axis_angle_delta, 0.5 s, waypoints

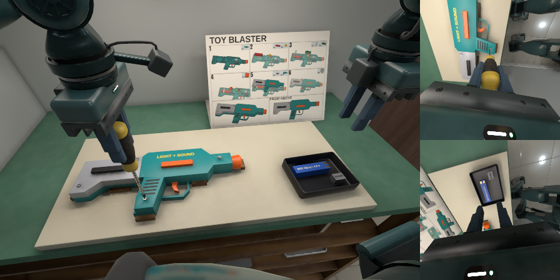R 317 -394 221, 0 0 -100, -98 20 0, 30. L 375 33 226, 1 -1 -100, -94 34 -1, 29. Base. Head -19 43. Camera 108 -27 459, 69 -24 -68, -33 -95 0

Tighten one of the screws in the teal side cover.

right position: 0.0 0.0 0.0
left position: -0.1 -0.1 0.1; rotation: -0.01 0.01 1.00 67.5; gripper: 0.0
base: 0.0 0.0 0.0
